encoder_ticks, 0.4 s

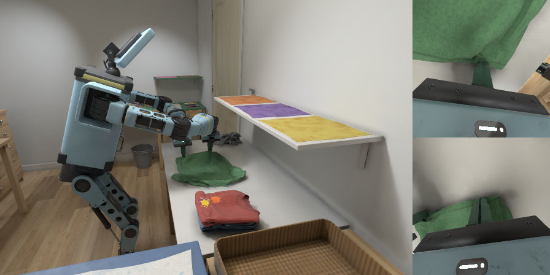R joints 89 9 -79 58 -101 70 -39, 594 -5 45, 5 31 -95, 100 -10 2, 2. L joints 92 13 -99 94 69 -80 -9, 425 10 14, 3 3 -100, -100 5 -3, 0. Torso joints 459. Base. Camera 182 -1325 598, 27 91 -33, 96 -29 -1
3060,2151,1144,2704,901,2842,1600,2,3097,2196,923,3113,2839,1133,1951,0,459,0,0,2048

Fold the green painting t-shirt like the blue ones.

3076,2158,1151,2717,911,2860,1608,0,3092,2194,919,3107,2834,1136,1949,0,458,0,0,2048
